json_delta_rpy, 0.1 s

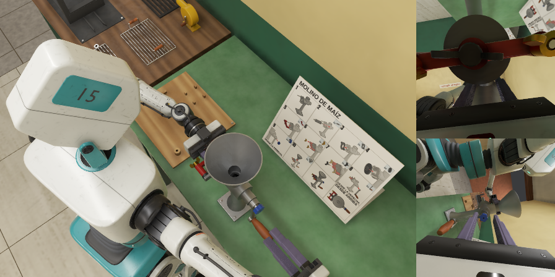R 218 -437 1014, 24 97 -1, 35 -8 93, 46. L 296 -253 1074, -25 -97 0, 97 -25 0, 53. Base. Camera -42 -536 2096, 33 36 -88, 62 -78 -9

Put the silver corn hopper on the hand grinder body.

{"left": {"rotation": {"roll": 0.2, "pitch": -0.1, "yaw": 0.0}, "grip": 0.43}}
